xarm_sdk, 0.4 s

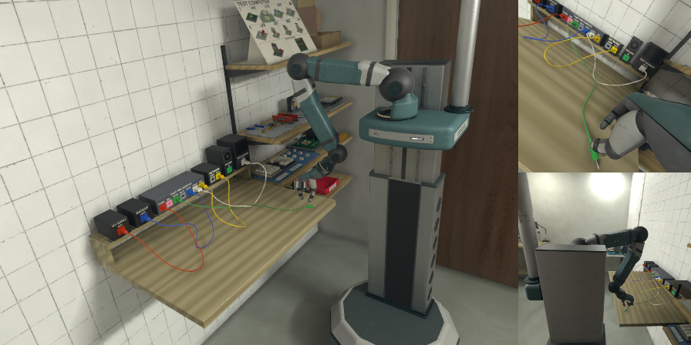R 165 -317 849, 20 -3 -98, 0 -100 3, 11, tips 15 29 124, 15 65 125, 7 43 74. Base. Camera 1315 436 1589, -69 -60 -40, -61 78 -11
arm.set_servo_cartesian([165.0, -317.5, 849.0, 178.0, -11.3, 0.5])
arm.set_gripper_position(94)
arm.move_thumb(15.4, 28.6, 124.4)
arm.move_index(15.3, 65.0, 125.3)
arm.move_middle(6.5, 43.4, 73.8)
base.move(0.0, 0.0, 0.0)

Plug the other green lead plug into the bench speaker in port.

arm.set_servo_cartesian([154.8, -309.0, 820.0, 178.0, -10.0, 0.6])
arm.set_gripper_position(96)
arm.move_thumb(15.3, 28.7, 124.3)
arm.move_index(15.7, 65.5, 125.2)
arm.move_middle(6.5, 43.5, 74.0)
base.move(-0.1, 0.0, 0.0)
